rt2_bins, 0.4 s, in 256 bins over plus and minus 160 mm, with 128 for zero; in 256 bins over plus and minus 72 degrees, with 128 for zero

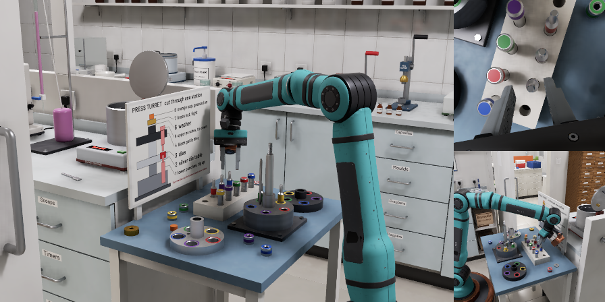R 671 -99 920, -25 28 -93, 74 67 0, 37. Camera -548 1196 1442, 67 -70 -26, -72 -69 1

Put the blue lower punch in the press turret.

0 129 129 103 128 128 128 169
